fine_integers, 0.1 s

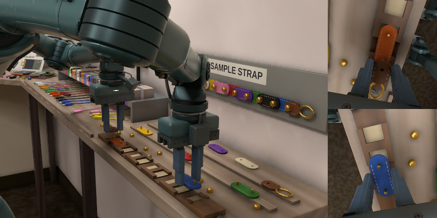R 356 -333 38, -1 0 -100, 100 1 -1, 27. L 354 37 39, -1 0 -100, -100 -1 1, 28. Base. Camera -35 -928 359, 48 84 -25, 87 -49 0
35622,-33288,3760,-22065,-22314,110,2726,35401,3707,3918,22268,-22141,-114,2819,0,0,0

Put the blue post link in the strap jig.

35568,-33419,2523,-21946,-22193,557,2024,35471,3294,3168,22228,-22298,-155,2726,8,16,1
